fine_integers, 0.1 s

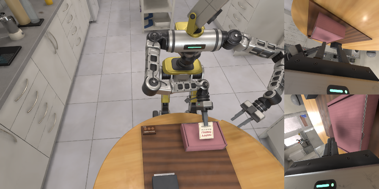R 459 45 899, 82 6 -57, -57 -4 -82, 0. L 453 212 898, 33 -71 -62, 91 42 0, 36. Base. Camera 901 -267 1702, -63 -3 -78, -1 100 -3
45918,4509,89862,-16925,15695,-8155,8,45307,21177,89808,12452,19425,-6043,3640,0,0,0

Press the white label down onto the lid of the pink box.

45911,4509,89837,-16937,15688,-8138,6,45310,21187,89809,12451,19425,-6040,3640,-2,2,2
